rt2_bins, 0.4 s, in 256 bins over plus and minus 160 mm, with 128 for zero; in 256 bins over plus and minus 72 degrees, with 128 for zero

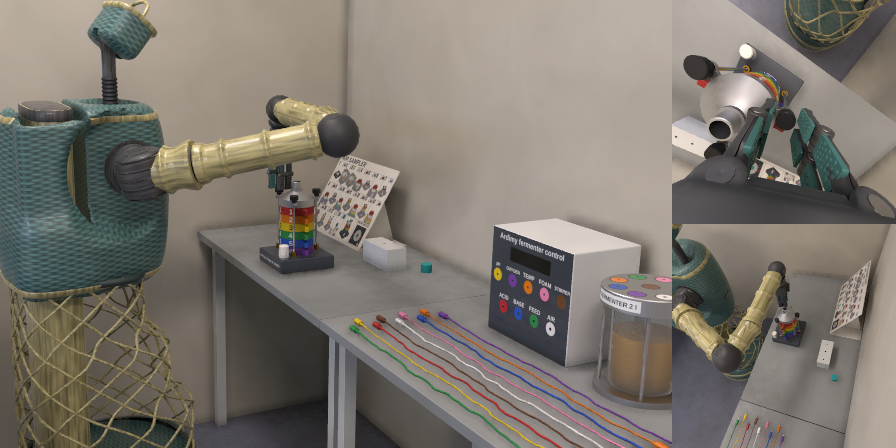R 574 -3 256, 0 0 -100, -22 98 0, 30. Base. Camera -618 -2487 780, 48 85 -23, 87 -49 2

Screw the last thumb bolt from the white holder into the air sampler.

0 128 128 127 128 128 133 186 128 128 128
